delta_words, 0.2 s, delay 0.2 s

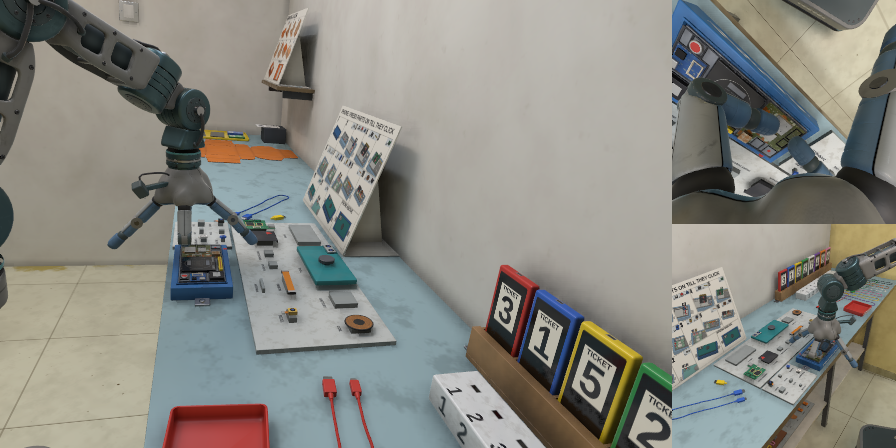R -248 354 829, 3 100 1, -28 0 96, 20, tips 0 -20 128, 124 0 138, 0 19 128, -123 0 138. Camera 389, 3 31 95, 99 -11 0

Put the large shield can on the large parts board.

R down 15 tipaway 0 open 1t500500500i499500500m500500500r501500500
